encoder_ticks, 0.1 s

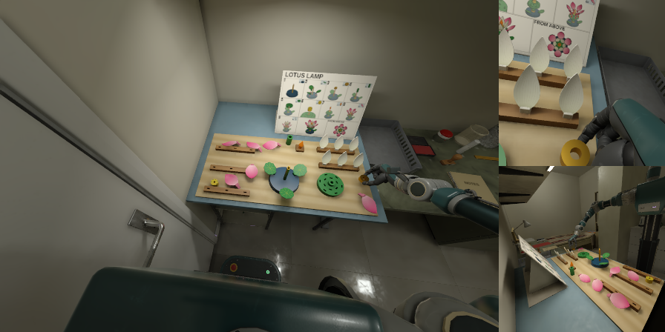R joints 64 80 -103 85 94 -9 27, 504 -450 57, 12 34 -93, 95 -32 0, 15, tips 15 27 124, 15 70 125, 7 44 64, -10 41 57, -21 41 52. Torso joints 797. Base. Head 7 58. Camera 121 1 685, 53 6 -85, 11 -99 0
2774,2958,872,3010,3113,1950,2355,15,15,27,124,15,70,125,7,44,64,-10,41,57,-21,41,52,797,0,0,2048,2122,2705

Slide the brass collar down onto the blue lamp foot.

2878,2972,805,3101,3059,1909,2368,0,17,45,119,18,50,120,7,44,63,-10,42,56,-21,41,52,796,0,0,2048,2122,2705
